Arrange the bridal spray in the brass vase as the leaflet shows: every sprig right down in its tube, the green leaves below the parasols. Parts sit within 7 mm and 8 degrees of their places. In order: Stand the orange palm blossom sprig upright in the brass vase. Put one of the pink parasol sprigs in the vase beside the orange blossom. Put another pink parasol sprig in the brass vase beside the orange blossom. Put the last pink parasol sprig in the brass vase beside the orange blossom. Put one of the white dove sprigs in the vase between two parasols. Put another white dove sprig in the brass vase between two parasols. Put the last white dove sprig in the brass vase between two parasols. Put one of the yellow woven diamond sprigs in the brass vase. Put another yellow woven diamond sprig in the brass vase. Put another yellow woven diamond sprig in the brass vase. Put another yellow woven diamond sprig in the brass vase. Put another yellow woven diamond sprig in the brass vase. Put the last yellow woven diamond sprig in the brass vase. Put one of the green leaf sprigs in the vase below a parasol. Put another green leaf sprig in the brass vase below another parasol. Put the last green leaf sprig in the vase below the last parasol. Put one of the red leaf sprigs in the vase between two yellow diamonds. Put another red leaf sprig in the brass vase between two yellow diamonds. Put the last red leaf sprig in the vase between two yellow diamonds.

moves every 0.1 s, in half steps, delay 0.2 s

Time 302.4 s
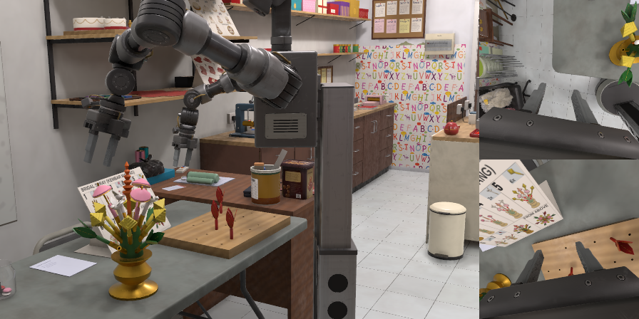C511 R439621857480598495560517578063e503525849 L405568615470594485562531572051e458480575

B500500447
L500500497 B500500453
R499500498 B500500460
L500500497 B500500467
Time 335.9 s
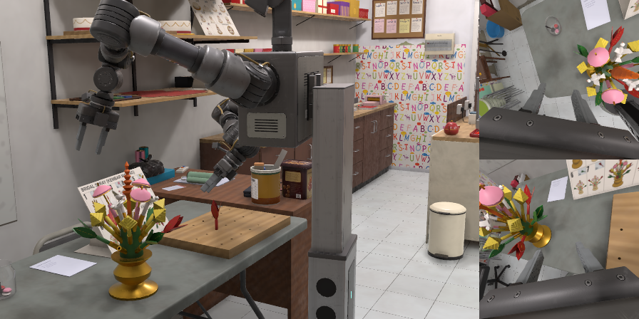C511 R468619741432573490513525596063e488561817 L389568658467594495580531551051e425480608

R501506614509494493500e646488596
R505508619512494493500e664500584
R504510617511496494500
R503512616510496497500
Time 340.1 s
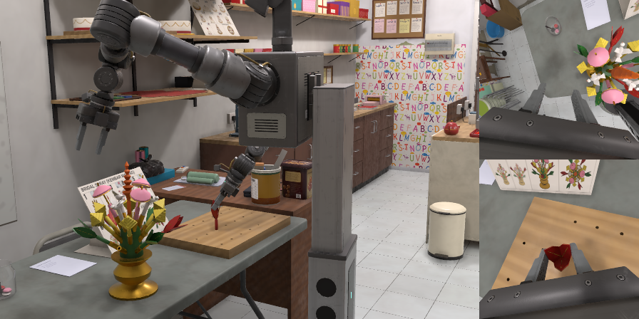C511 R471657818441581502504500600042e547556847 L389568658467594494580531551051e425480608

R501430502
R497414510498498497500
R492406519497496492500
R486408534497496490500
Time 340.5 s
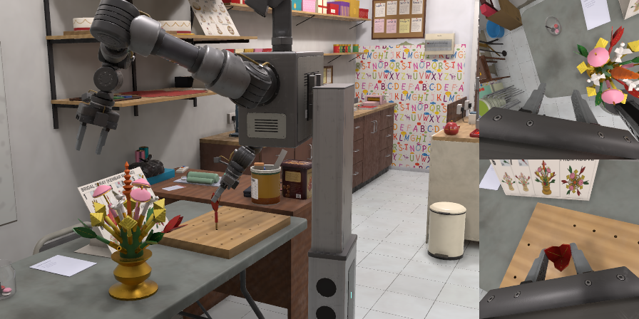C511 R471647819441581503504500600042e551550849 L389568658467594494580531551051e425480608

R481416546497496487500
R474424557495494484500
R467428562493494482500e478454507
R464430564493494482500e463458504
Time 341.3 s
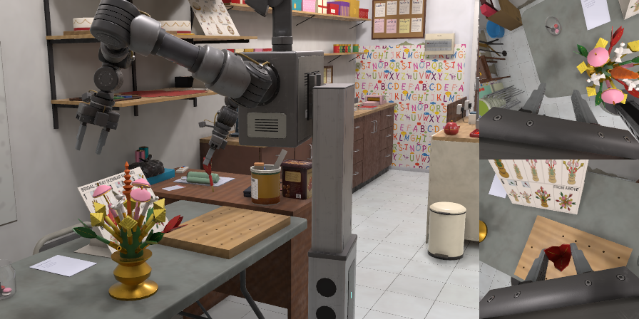C511 R461613838457590493497506600042e548529853 L389568658467594494580531551051e425480608

R456432535491494476500
R465442523492494481500
R474454513495496484500e431458481
R487474506
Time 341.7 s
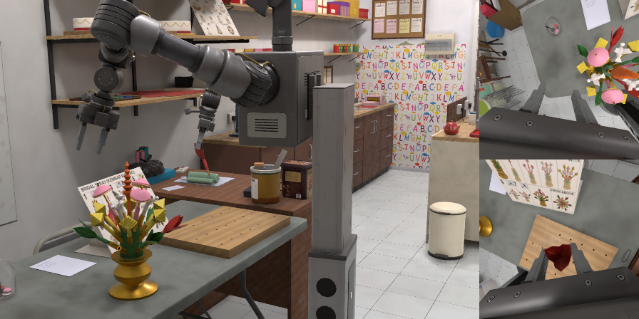C511 R453599848473595486494513599042e531522852 L389568658467594494580531551051e425480608

hold
hold
hold
R498500501
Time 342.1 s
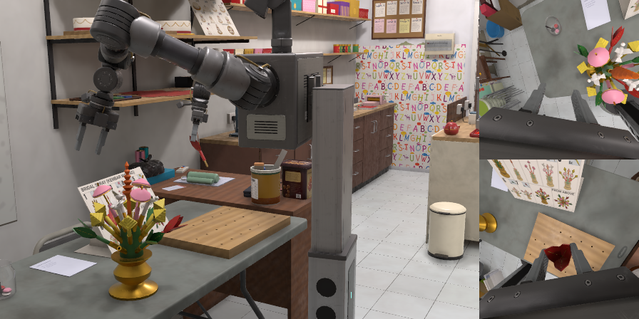C511 R449592850480597483493516598042e522516849 L389568658467594495580531551051e426481608

hold
hold
hold
hold
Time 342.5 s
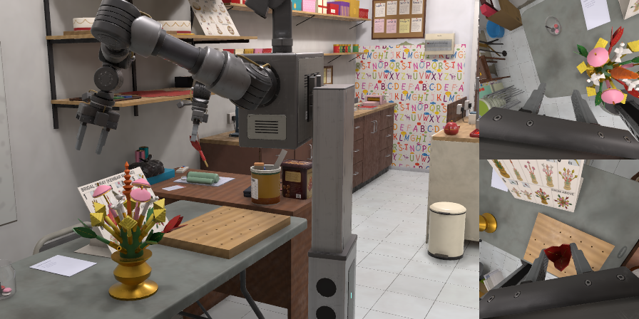C511 R449593850480596483493516598042e522516849 L389568658467594494580531551051e426481608

B500500504
B500500510
B500500517
B500500524
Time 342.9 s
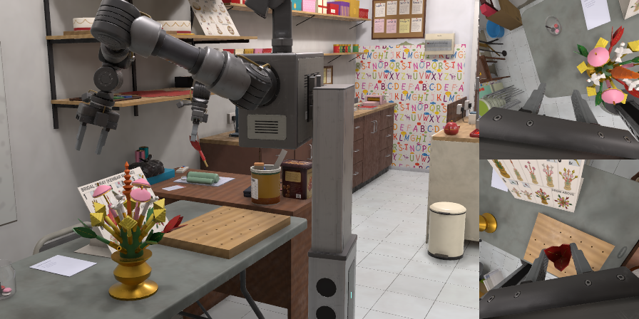C511 R449592850480596483493516598042e521516849 L389568658467594494580531551051e426481608

R498498494 L499500496 B500500531
L501500494 B500500538
B500500544
R499500498 B500500549
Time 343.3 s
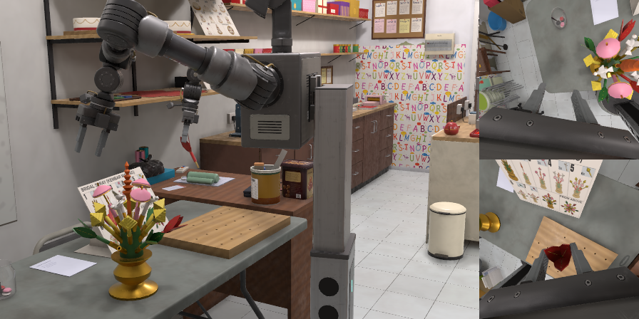C511 R437593843481596481486516598042e510516847 L392568647468594492576531557051e432481599

B500500555
R499500498500498500500 B500500560
L500500497 B500500565
B500500568
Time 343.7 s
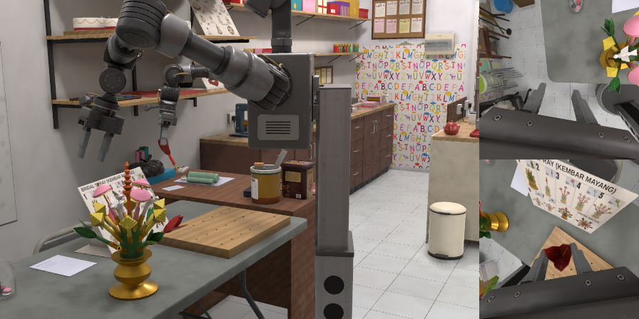C511 R416593825484596479471516594042e487517840 L400568624469594487567531568051e447481583

B500500572
R502498499 B500500575
B500500578
L503500500 B500500580
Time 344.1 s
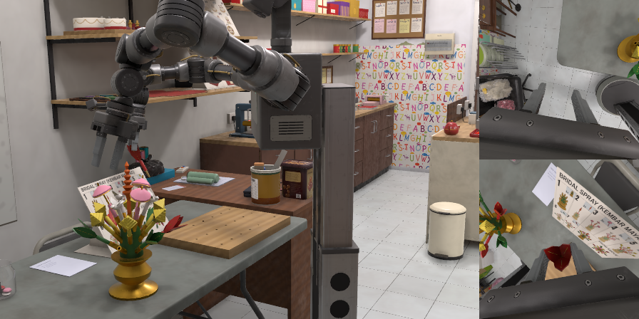C511 R391593794489596476451516586042e457517824 L418568595473594481551531580051e473481565

B500500581
B500500582
B500500584
R502498499 B500500582
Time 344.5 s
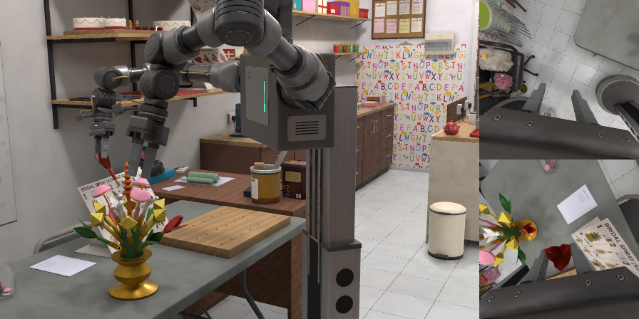C511 R371593754495596474432516572042e428516799 L445568567478594475530531590051e505481551

B500500582
B500500580
B500500577
B500500574
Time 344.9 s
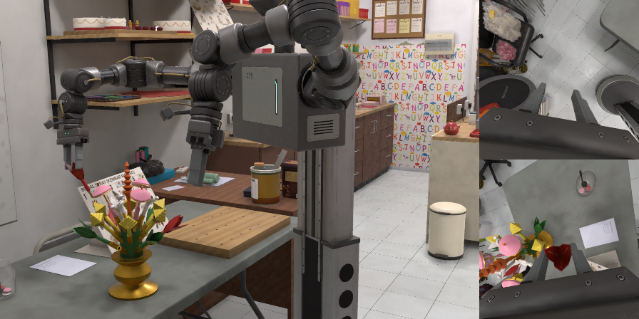C511 R360593707502596474416516552042e404516765 L480568546485594470506531595051e543481546

B500500570
R500500503 B500500569
B500500564
B500500557
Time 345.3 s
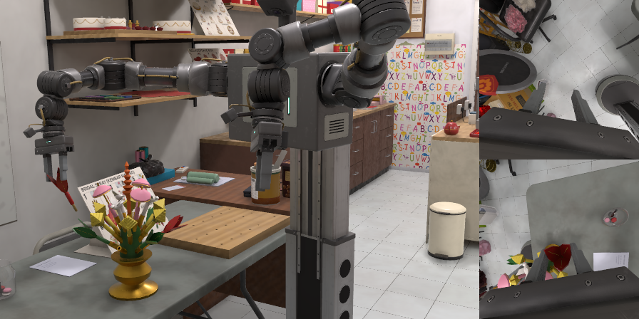C511 R362593665508596475406516531042e391516731 L515568535492594468484531594051e576481549

R500500503 B500500553
L498498501 B500500547
B500500541
B500500535
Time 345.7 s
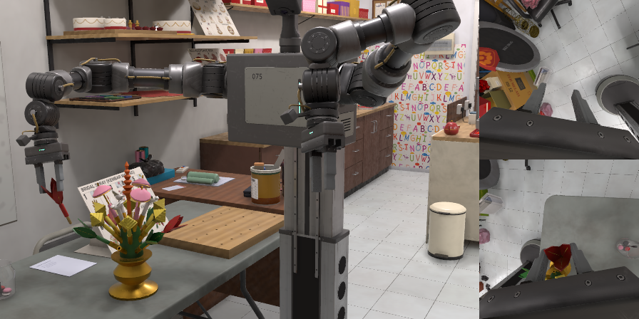C511 R370593632512596477402516514042e387516703 L545568532498594467468531589051e602481557

R500500503 L498500501 B500500528
B500500522
L497500500 B500500515
R497500502 B500500508
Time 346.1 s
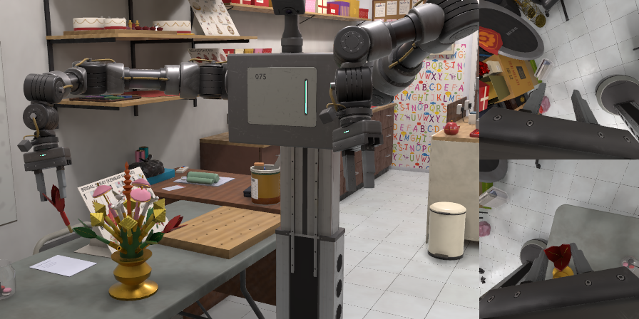C511 R378593613515596478401516503042e386517685 L562568533502594467458531585051e616481564

hold
R498500501500502500500
hold
R501498502
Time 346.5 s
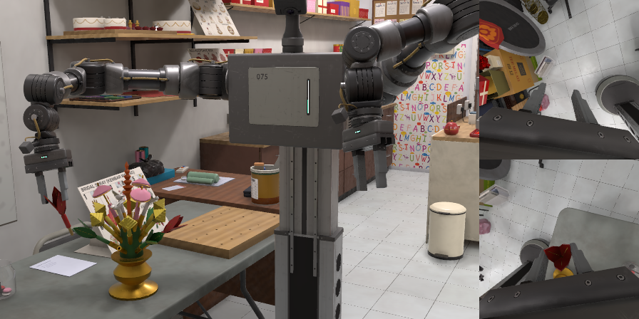C511 R380593608516596479401516500042e387517681 L567568534503594467455531584051e620481566

hold
hold
R500500500
hold
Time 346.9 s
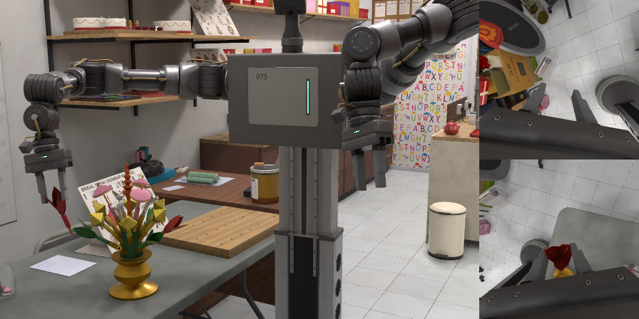C511 R380592609515596479401516501042e387517681 L566568534503594467455531584051e619481566

hold
hold
R500516510508498497500
R498534520515496493500e508494471
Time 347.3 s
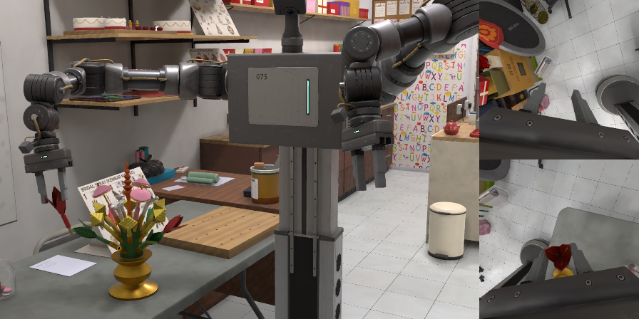C511 R380593609515596479401516501042e387517681 L566568534503594467455531584051e619481566

R500548528520496489500e515490458
R505550535526494487500e515498448
R513554538529494485500e521508437
R518554542532494485500e528518429
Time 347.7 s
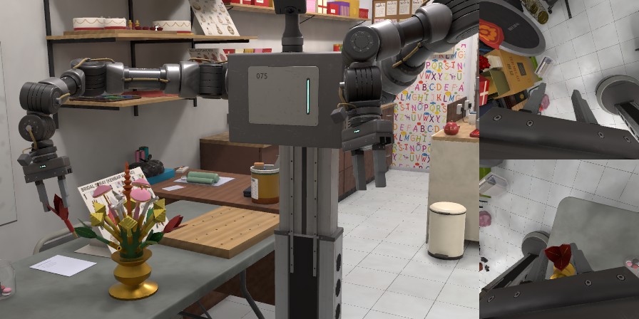C511 R380600613522597490402522500042e388516676 L566568534503594467455531584051e619480566

R526550546530494486500
R534554552529492485500
R537560563524494486500
R538562567521496488500
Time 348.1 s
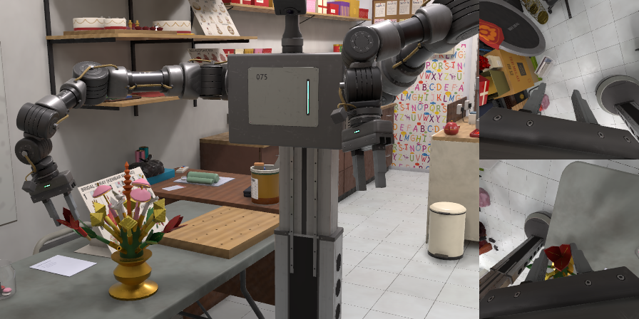C511 R384611622532594512405532501042e393519663 L566568533503594467455531584051e619481566

R532554566514498492500
R525542557
R517532548502500499500
R514526540
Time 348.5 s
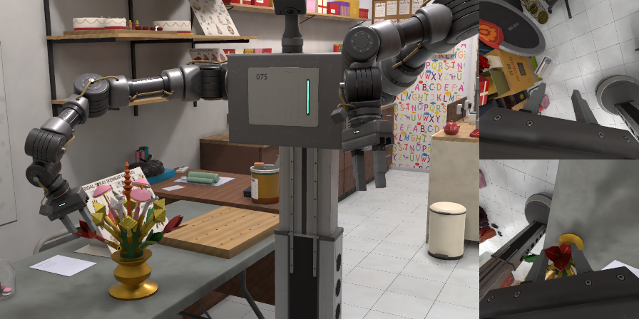C511 R392624636539589525408539503042e394528662 L566568533503594467455531584051e619481566

R512520528
R509516521
R503508510
hold
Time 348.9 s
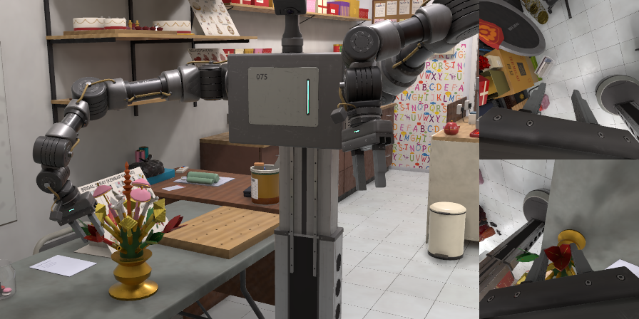C511 R395629643539588525408540504042e390531670 L566568534503594467455531584051e619481566

R500500500
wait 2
R500500503
R501502507
R500504510
R502504509
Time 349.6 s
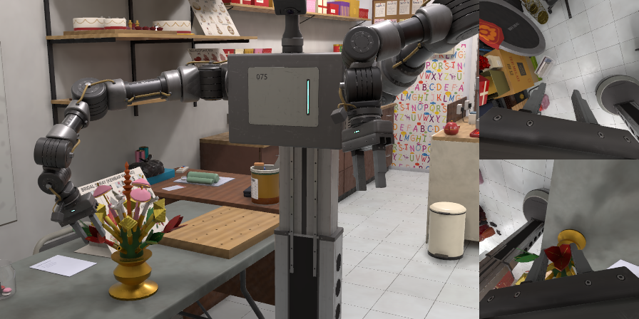C511 R395630644539588525408540504042e390532672 L566568534503594467455531584051e619481566

R503504510
R505506509
R505506509
R503506508
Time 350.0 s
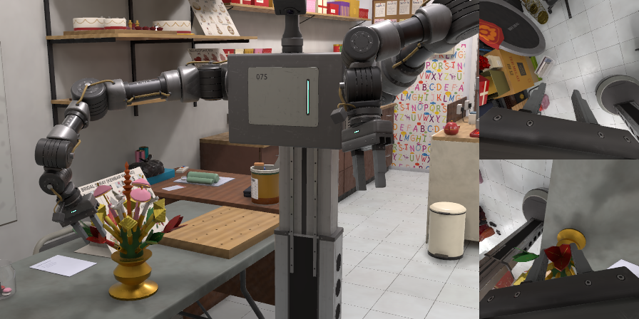C511 R395631646539588525408540504042e389532674 L566568534503594467455531584051e619481566

R502506509
R502506509
R503506510
R505506509
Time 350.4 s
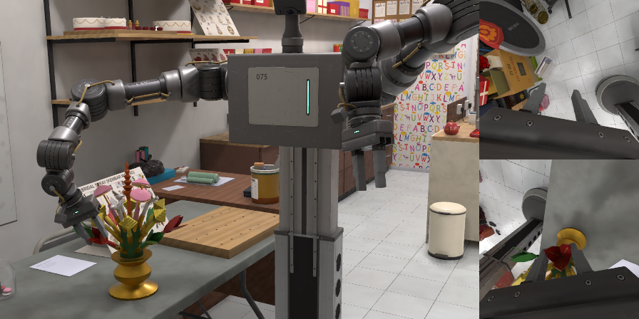C511 R396632648539588525408540504042e389533675 L566568534503594467455531584051e619481566

R505506509e499496506
R503506508
R503506508
R503506508
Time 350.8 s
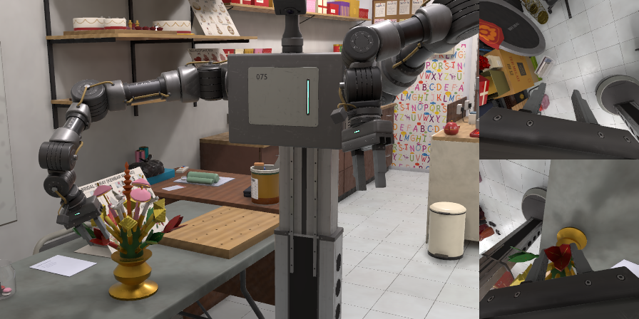C511 R397634650539588525408540504042e388533677 L566568534503594467455531584051e619481566

R503506510
R503506510
R503506510
R503506508
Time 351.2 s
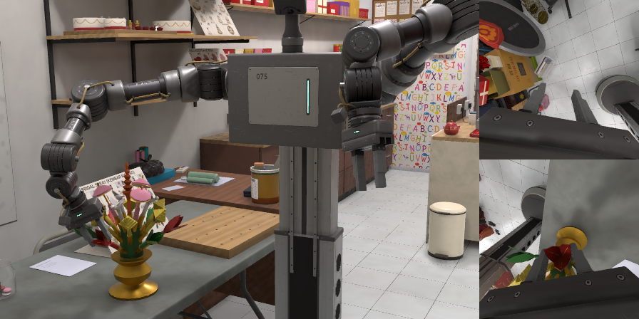C511 R397635651539588525408540504042e388533678 L566568534503594467455531584051e619481566

R503506508
R503506508
R503504508
hold
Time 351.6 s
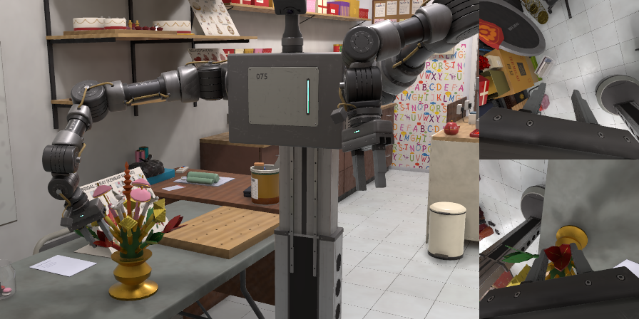C511 R398636653539588525408540504042e388534680 L566568534503594467455531584051e619481566

hold
R501502504499500498500
hold
hold
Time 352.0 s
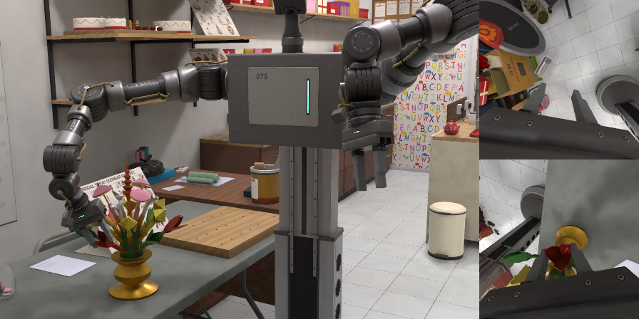C511 R398636654539589525408540503042e387534680 L566568533503594467455531584051e619481566

R500500500
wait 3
R501500502500500500515
hold
hold
